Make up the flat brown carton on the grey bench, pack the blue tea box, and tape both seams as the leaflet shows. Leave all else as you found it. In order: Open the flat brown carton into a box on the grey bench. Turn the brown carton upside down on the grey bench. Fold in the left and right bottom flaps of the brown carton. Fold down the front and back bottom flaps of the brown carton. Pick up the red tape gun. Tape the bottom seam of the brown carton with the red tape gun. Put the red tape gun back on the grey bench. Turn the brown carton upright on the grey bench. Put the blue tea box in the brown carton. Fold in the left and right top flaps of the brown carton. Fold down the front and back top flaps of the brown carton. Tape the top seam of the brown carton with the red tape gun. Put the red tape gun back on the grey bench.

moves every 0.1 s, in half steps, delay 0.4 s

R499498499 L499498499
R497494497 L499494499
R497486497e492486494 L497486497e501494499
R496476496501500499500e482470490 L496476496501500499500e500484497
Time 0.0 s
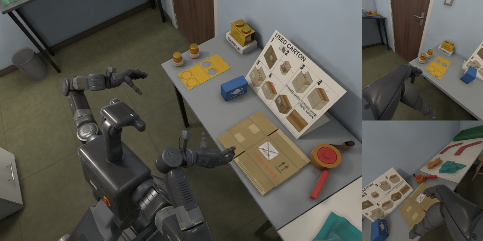C559 R503712347534555576585517450096t515488623i521606624m504606625r487607622l472604602e485704252 L418737443572567485487492401096t515512623i521394624m504394625r487393622l472396602e320745454

R494468494e478454485 L496466496e496474493
R494462494e476444487 L496460496e493466490
R497456497e475434488 L497454497e495458489
R499450499500500500500e473430489 L499450499e499456490
R499442499e471428489 L500444497501500499500e503454492
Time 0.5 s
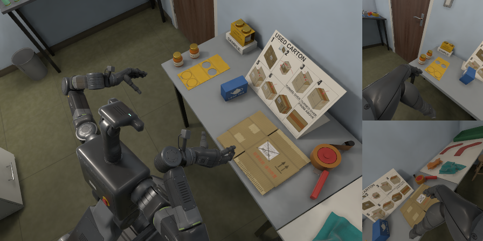C559 R502709347534555576585516451096t515488623i521606624m504606625r487607622l472604602e483701251 L418733443573567485487492401096t515512623i521394624m504394625r487393622l472396602e320744454

R500448497e475432491 L499448499e499456490
R499452496e478434491 L499452499e497456489
R499454499e482434492 L499454499e495454489
R499454499501500499500e480436494 L499454499e495454489
R500458500e483438494 L500458500e495456489
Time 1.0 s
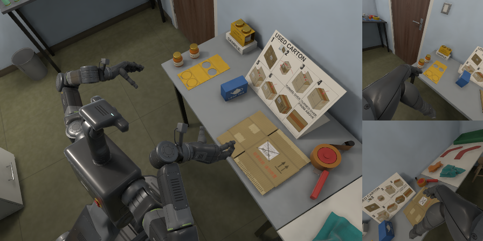C559 R502695346534555577585516451096t515488623i521606624m504606625r487607622l472604602e475681247 L417719442573567486487493401096t515512623i521394624m504394625r487393622l472396602e320731451

R500458500e485438495 L500458500e496458490
R500454500e483436497 L501454499e497456491
R500454500e483438497 L500454500e496456490
R501454499e484440498 L500454500e497456491
R500458500e487442498 L500458500e497458491
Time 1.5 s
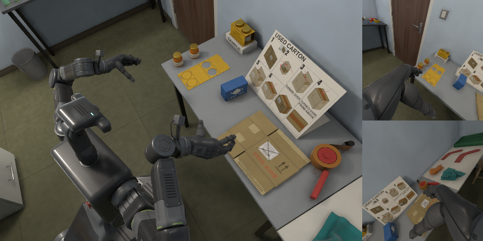C559 R502684346534554577585516451096t515488623i521606624m504606625r487607622l472604602e471665245 L417708442573567486487493401096t515512623i521394624m504394625r487393622l472396602e318720448

R500460500e487442498 L500458500e497458491
R501456501e486440500 L501456501499500501500e500458492
R503456500499500501500e489442500 L501456501e500458492
R503454500e489442500 L501456501e499458493
R501456499e489442500 L501458501e497458491
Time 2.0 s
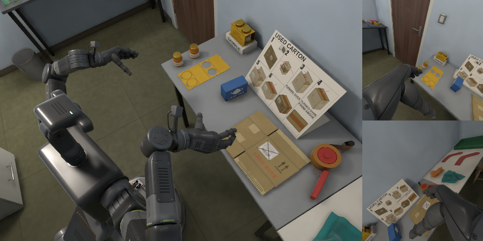C559 R501673346534554577586516451096t515488623i521606624m504606625r487607622l472604602e467650245 L417697442573567486487493401096t515512623i521394624m504394625r487393622l472396602e317709446

R500456500e489442500 L501456499e499458493
R501458501e490444501 L501456499e500458494
R501456501e490446501 L501454501e502458496
R501456501e490446501 L501456501e502460496
R501458501e491448503 L501458501e502462496
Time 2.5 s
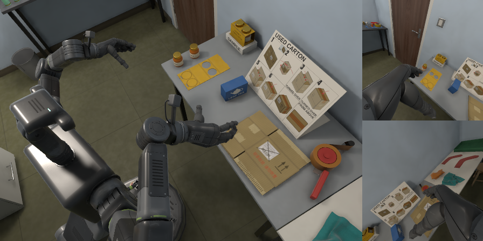C559 R502663346534555577585516451096t515488623i521606624m504606625r487607622l472604602e464638245 L417687442573567485487493401096t515512623i521394624m504394625r487393622l472396602e317700444

R503460500e494450503 L501460501e502462496
R503458500e494450503 L501458501e503462497
R503456503e494448503 L503456500e506462497
R503456503e493448504 L503456500e506460497
R501456501499500501500e493448501 L501458501499500501500e506462497
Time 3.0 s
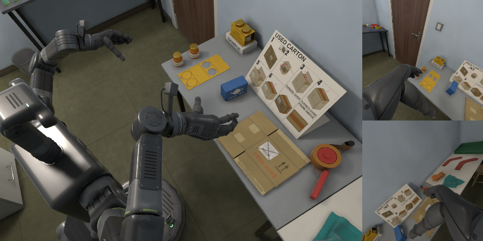C559 R502651347534555576585516451096t515488623i521606624m504606625r487607622l472604602e462621245 L417675442573567485487493401096t515512623i521394624m504394625r487393622l472396602e318688442

R501458501e493450501 L501460501e504464499
R501464501e496452501 L501462501e503466497
R503472500e499454501 L501470501e499470496
R501478499e497464500 L501478501e500480497
R500486500e496480501 L501488499e504494499
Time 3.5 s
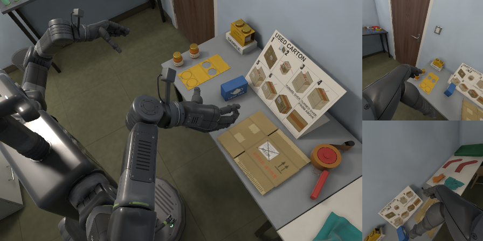C559 R502640347534555576585516450096t515488623i521606624m504606625r487607622l472604602e460608246 L418664442573567485487492401096t515512623i521394624m504394625r487393622l472396602e319678442

Re497494500 Le507502502
L500496500
hold
hold
R501498499
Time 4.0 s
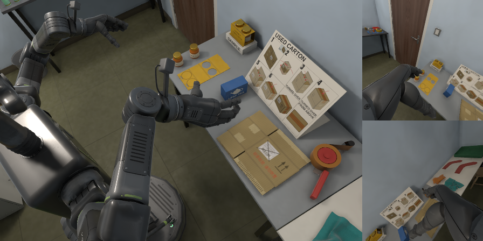C559 R502636347534556576585516450096t515488623i521606624m504606625r487607622l472604602e459601246 L418660443572567485487492401096t515512623i521394624m504394625r487393622l472396602e319674441

B503499494
B509496482
B516493468
B523489454
B529487443
B533484435
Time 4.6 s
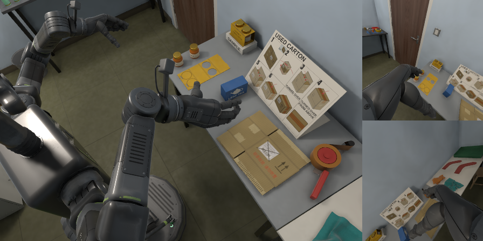C559 R503635345535555575584516449096t515488623i521606624m504606625r487607622l472604602e459601245 L421660442572567483485492402096t515512623i521394624m504394625r487393622l472396602e323674443

B536483429
B537482427
B536483428
B533484432
B529486440
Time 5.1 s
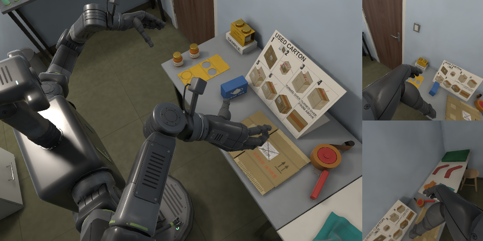C559 R523636323551556566571516432096t515488623i521606624m504606625r487607622l472604602e457601234 L464660436567567468464492407096t515512623i521394624m504394625r487393622l472396602e368674457

B525488450
B519491462
B512495476
hold
hold
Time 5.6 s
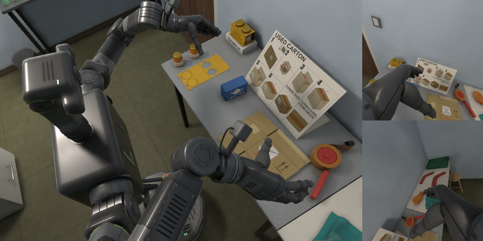C559 R538636293565556552553517417096t515488623i521606624m504606625r487607622l472604602e452601223 L507660417557567453442492419096t515512623i521394624m504394625r487393622l472396602e418674461

hold
hold
hold
hold
hold
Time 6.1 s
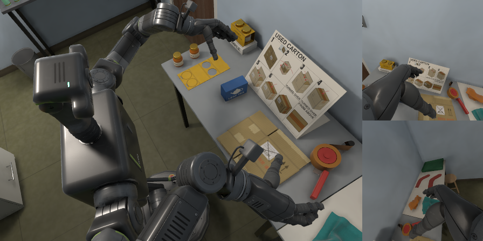C559 R538635288567555549549516415096t515488623i521606624m504606625r487607622l472604602e451601221 L513660413555567451439492421096t515512623i521394624m504394625r487393622l472396602e427674461

hold
hold
hold
Lt505497501i500497499m500499500
Lt534476501i501487494m500492499r500497499
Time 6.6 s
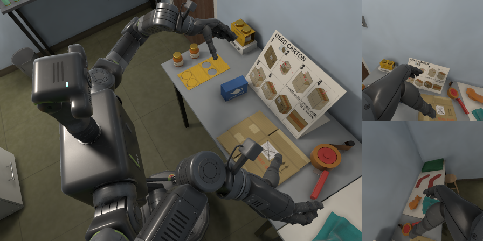C559 R539636288567555549549516414096t515488623i521606624m504606625r487607622l472604602e451601222 L514660413555567451439492421096t515512623i521394624m504394625r487393622l472396602e427674461

Lt557446489i503478488m500478495r499488496l498496497
Lt553420469i505468477m500465486r497476488l494493495
Lt516412454i504474479m500468484r496473484l491487489
Lt485433461i503486487m500480486r497481487l490484486
Li501496495m501490491r498488490l494489489
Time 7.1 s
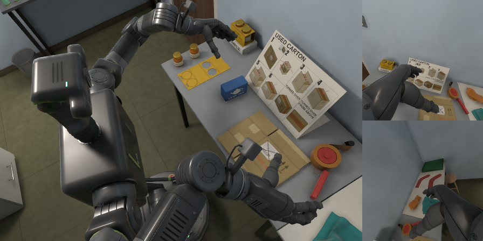C559 R539635288567555549549516414096t515488623i521606624m504606625r487607622l472604602e451601222 L513660413555567451439492421096t536500625i522387621m504389625r487391621l472396602e427674461

Lt488488492i501497496m501493493r499491491
Lt493496498l499497496
Rt505503501i500503499 Lt496498500i500498498m500497497l499498498
Rt534524502i501513494m500508499r500503499 Ll498495494
Rt557554489i503522488m500522494r499512496l498504497 Ll499496495
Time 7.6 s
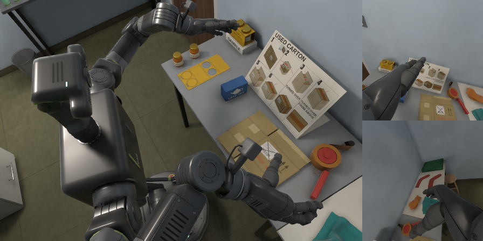C559 R539635288567555549549516414096t515488623i521606624m504606625r487607622l472604602e451601222 L513660413555567451439492421029t559398575i527358599m505350605r483359601l462382591e427674461

Rt553580469i505532477m500535486r497525488l494507495 Lt499499499
Rt516588453i504526479m500532484r496528484l491513489 Lt501500499
Rt485567461i503515486m501522486r497520486l490516486
Rm501513489r498510491l494511489 Lt499500500
Rt488513492i501503496r499506493 Lt499500500
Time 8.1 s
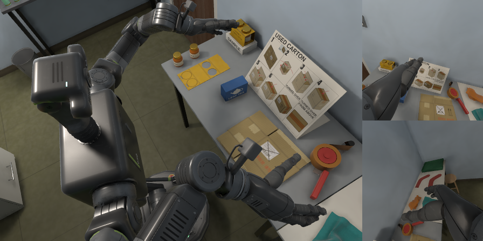C559 R539635288567555549549516414076t572536614i524627613m504628620r486619617l470606601e451601222 L513660413555567451439492421030t556396575i527356597m505347602r483355597l461379588e427674461

Rt493504499i500502497r499506493l499503496
R500504500l498505494 L500504500e507514496
R500516500t497502499e493508507 L500514500e520540489
R501526499e488516511 L501526499e529562484
R501526499e488518508 L501528499e530564482
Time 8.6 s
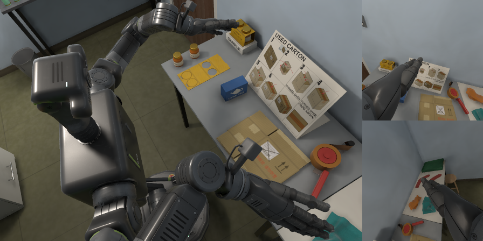C559 R539635288567555549549516414031t559602575i527643598m505653603r483641601l462618591e451601222 L513660413555567451439492421030t555396574i527356597m505347602r483355597l461380588e427674461

R500514500l500499500e491512505 Le529548484
L500502500
Rt501499500
Rl499503496
Rt500500501l499504495
